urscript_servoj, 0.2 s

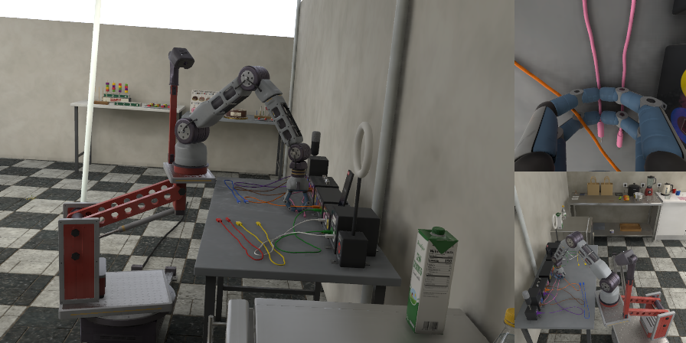R joints 49 46 99 -1 33 -29, 676 -449 802, 2 -4 -100, 95 -32 3, 0, tips 18 -6 132, 18 6 132, -18 8 131, -18 -8 131. Torso joints 389. Base. Camera -95 -2401 1420, 28 94 -21, 96 -27 7
servoj([0.8540, 0.7961, 1.7284, -0.0258, 0.5740, -0.5042])
rq_move(255)
set_thumb([0.018, -0.006, 0.132])
set_index([0.018, 0.006, 0.132])
set_middle([-0.018, 0.008, 0.131])
set_ring([-0.018, -0.008, 0.131])
set_torso([0.389])
set_base([0.000, 0.000, 0.0000])

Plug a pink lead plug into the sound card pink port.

servoj([0.8555, 0.7684, 1.7329, -0.0242, 0.5975, -0.5073])
set_thumb([0.018, 0.020, 0.104])
set_index([0.018, -0.031, 0.089])
set_middle([-0.018, -0.029, 0.092])
set_ring([-0.018, 0.029, 0.092])
